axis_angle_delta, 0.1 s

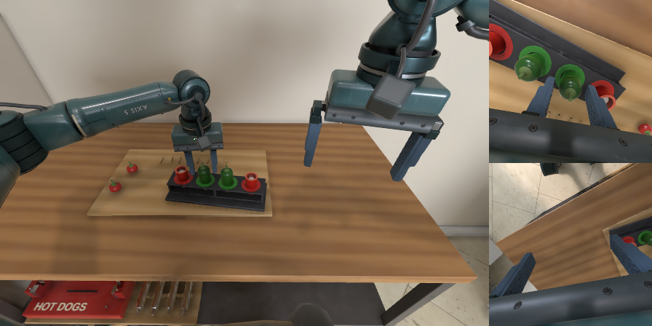R 387 -66 273, 0 0 -100, 0 100 0, 110. L 501 233 98, -1 0 -100, -36 93 0, 45. Base. Camera 111 21 481, 74 19 -65, 25 -97 0

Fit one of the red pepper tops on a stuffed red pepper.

left position: 0.1 0.0 1.7; rotation: 0.33 -0.64 -0.69 0.1
base: 0.0 0.0 0.0
